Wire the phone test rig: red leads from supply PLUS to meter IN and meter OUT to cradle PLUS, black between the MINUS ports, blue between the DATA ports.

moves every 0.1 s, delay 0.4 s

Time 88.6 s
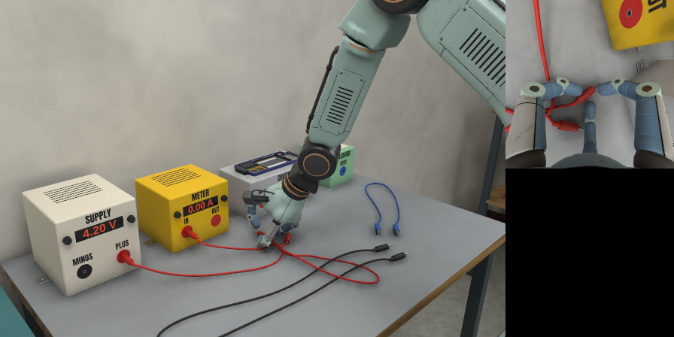C521 R507625479458585532520474595025t500480632i518511632m483511632e558495428

R500504501t500499500i499500500m500499500
Rt500502498i496498498m503498498
Rt500504497i494497497m505497496
Rt500504498m505497497
hold
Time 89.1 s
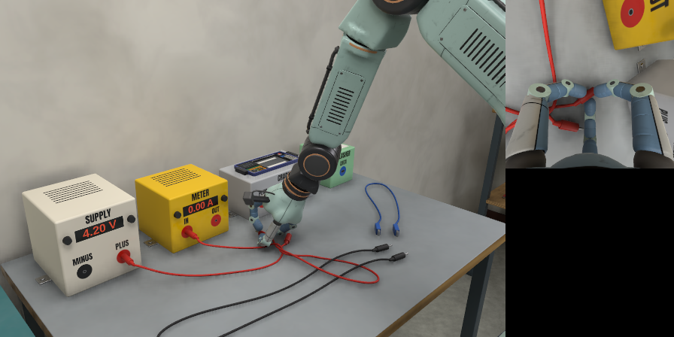C521 R507625479458585532520474595013t500486633i513508632m488508633e558495428

hold
hold
R499500501t500504498i497498500m506495496
R499496501t500505497i497498499m507495495
R499492500t500506497i497498499
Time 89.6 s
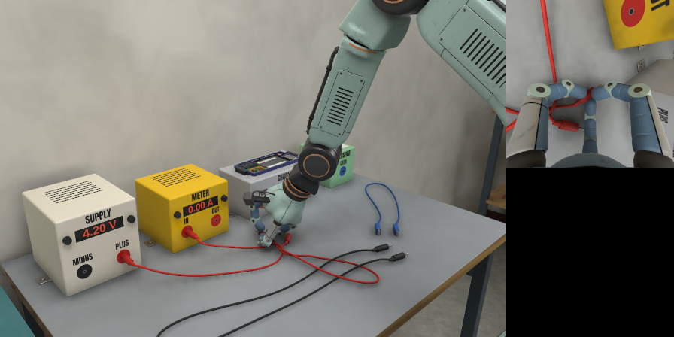C521 R507626479458585532520474594010t500487632i509506629m489508632e558495428

R500489500t500504498i499499501m505496496
R500487500
R500486500t500504498m506495496
R500488500t500505497
R500490500
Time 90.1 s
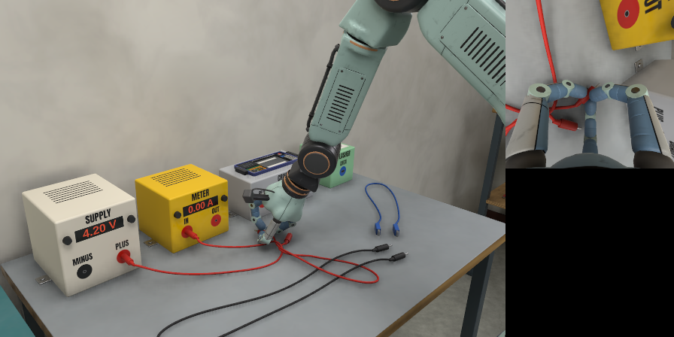C521 R507624479458585532520474594007t500487632i507504628m489508633e559494428

R500494500
R500498500
hold
hold
hold
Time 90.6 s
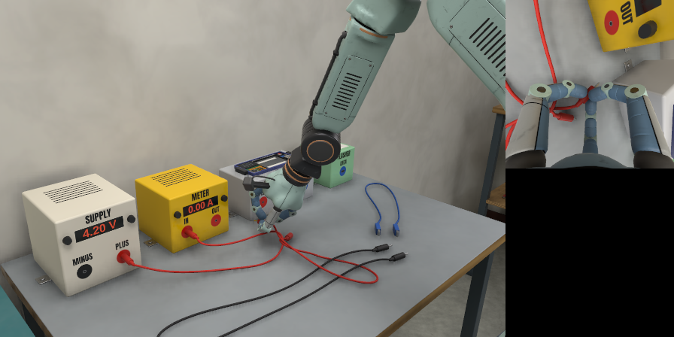C521 R507617479458585532520474594007t500487633i506504629m489508633e561489425

R498500498501497501500
R496500495501493501500
R494500494500491502500
R493501493500491502500
R492501493501490502500
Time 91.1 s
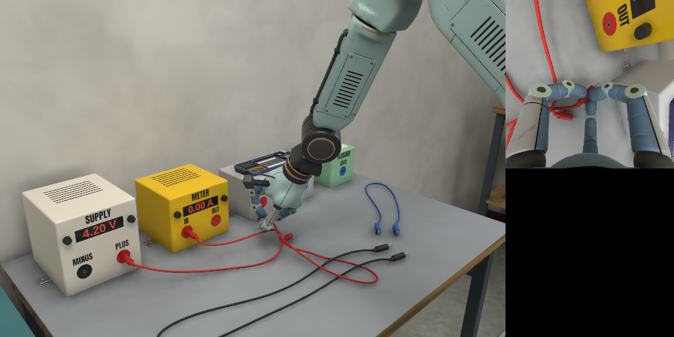C521 R507617479458585532520474594007t500487633i506504629m489508633e561489425

R491500493502490502500
R489500493502492503500
R488501492501493504500
R487500492501494504500
R485500492502497504500
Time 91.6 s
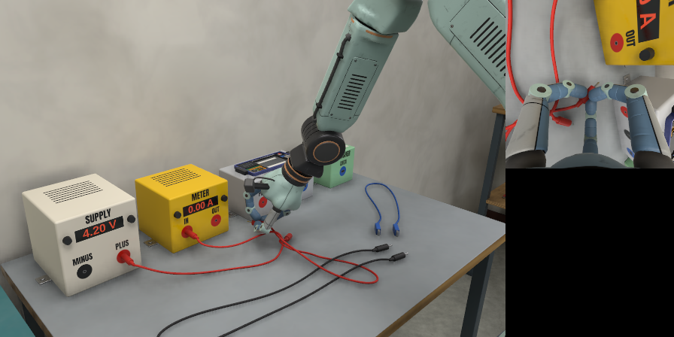C521 R504617476451583526505473596007t500487633i506504629m489508633e561490425

R482500492502499504500
R480500492502501505500
R479499493502503505500
R482499495502504505500
R486499496502504505500
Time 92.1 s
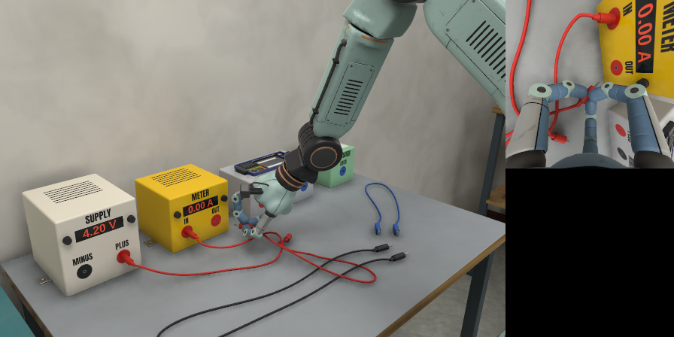C521 R495617471442578523496469595007t500487633i506504629m489508633e558492425

R492499499502506503500
R497500501501510502500
R500500503501513502500
R502501504501516502500
R504501504501517501500
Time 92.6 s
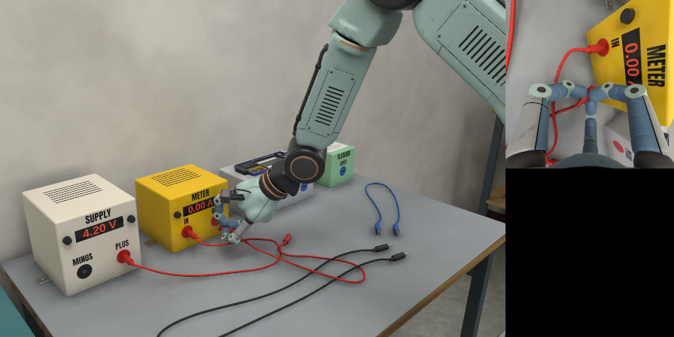C521 R486616469438572530505465594007t500487633i506504629m489508633e553494423

R506501504501517501500
R506501505500515501500
R504501503500509500500
hold
hold
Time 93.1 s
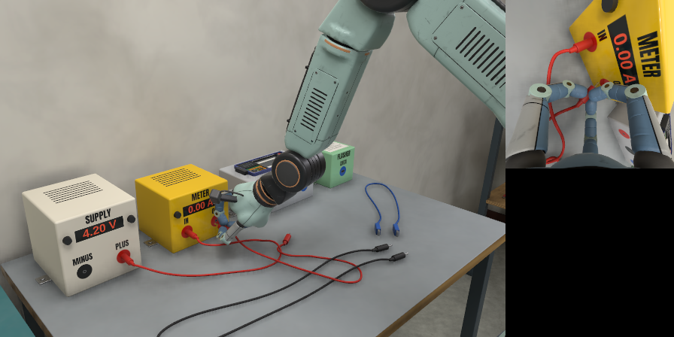C521 R487616471445570545528464589007t500487633i506504629m489508633e550494420

hold
hold
R498500503498503498500
R496500505496504496500
R495500506495504495500
R495500505495504495500
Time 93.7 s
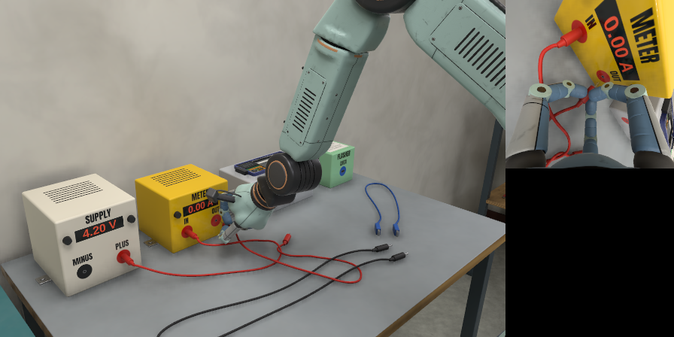C521 R489616472451569553540464584007t500487633i506504629m489508633e549494418

hold
R499500500
hold
hold
hold
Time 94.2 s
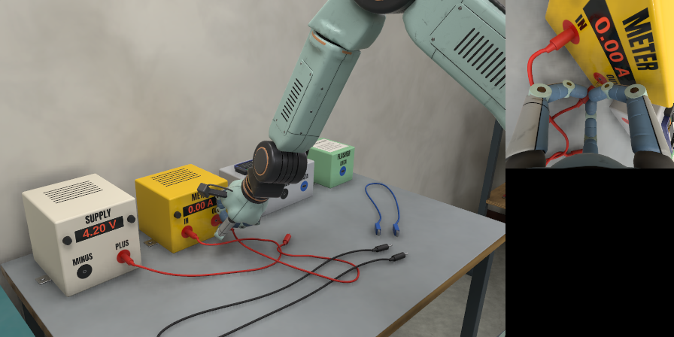C521 R487617475459576551543467584007t500487633i506504629m489508633e548494417

R500501501
R499502501
R499502501
R499501502
hold
R499500502
R499500502
